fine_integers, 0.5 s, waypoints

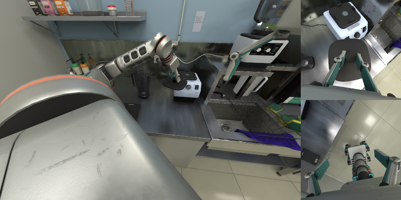R 416 52 1282, 0 0 -100, 0 -100 0, 144. L 594 433 1099, 56 -1 -83, -1 -100 0, 35. Camera 93 66 1421, 47 60 -65, 78 -62 0
41589,5197,128205,-31394,21,23,14389,59389,43330,109862,29995,-195,9236,3529

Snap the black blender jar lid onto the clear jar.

41577,5221,128209,-31400,20,6,14393,54374,58924,111356,30407,2158,9221,2578
